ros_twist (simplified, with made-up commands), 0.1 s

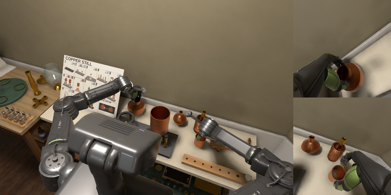R 556 -175 89, 5 15 -99, 95 -30 0, 64, tips 14 7 124, 23 87 125, 7 86 125, -10 40 66, -21 39 59. L 647 239 97, 0 1 -100, -100 -2 0, 46, tips 15 -16 124, 24 -77 125, 6 -78 125, -10 -40 61, -21 -40 54. Base. Camera -141 -159 909, 69 29 -67, 39 -92 1

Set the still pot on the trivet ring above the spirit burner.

right_twist: {linear: {x: 0.000, y: 0.000, z: 0.000}, angular: {x: 0.00, y: 0.00, z: 0.00}}
right_gripper: {position: 0.064}
right_thumb: {thumb_x: 0.000, thumb_y: 0.000, thumb_z: 0.000}
right_index: {index_x: 0.000, index_y: 0.000, index_z: 0.000}
right_middle: {middle_x: 0.000, middle_y: 0.000, middle_z: 0.000}
right_ring: {ring_x: 0.000, ring_y: 0.000, ring_z: 0.000}
right_little: {little_x: 0.000, little_y: 0.000, little_z: 0.000}
left_twist: {linear: {x: 0.002, y: -0.001, z: 0.007}, angular: {x: 0.00, y: 0.00, z: 0.00}}
left_gripper: {position: 0.032}
left_thumb: {thumb_x: 0.000, thumb_y: 0.000, thumb_z: 0.000}
left_index: {index_x: 0.000, index_y: 0.000, index_z: 0.000}
left_middle: {middle_x: 0.000, middle_y: 0.000, middle_z: 0.000}
left_ring: {ring_x: 0.001, ring_y: -0.009, ring_z: -0.015}
left_little: {little_x: -0.008, little_y: 0.001, little_z: -0.020}
cmd_vel: {linear: {x: 0.000, y: 0.000}, angular: {z: 0.00}}
